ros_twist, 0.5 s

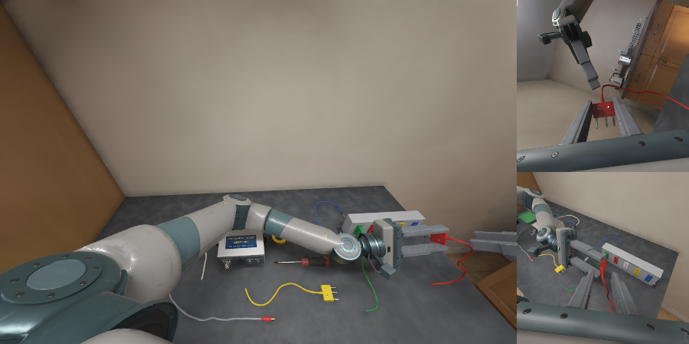R 608 -315 291, 25 69 -68, 88 -45 -14, 36. L 616 -258 248, 51 -85 14, -31 -33 -89, 44. Base. Head 29 38. Camera 131 39 694, 69 39 -61, 48 -87 0

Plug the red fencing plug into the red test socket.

right_twist: {linear: {x: 0.028, y: 0.069, z: -0.067}, angular: {x: 0.02, y: 0.01, z: -0.02}}
right_gripper: {position: 0.036}
left_twist: {linear: {x: 0.000, y: 0.000, z: 0.000}, angular: {x: 0.00, y: 0.00, z: 0.00}}
left_gripper: {position: 0.034}
cmd_vel: {linear: {x: 0.000, y: 0.000}, angular: {z: 0.000}}
head: {pan: 0.00, tilt: 0.00}
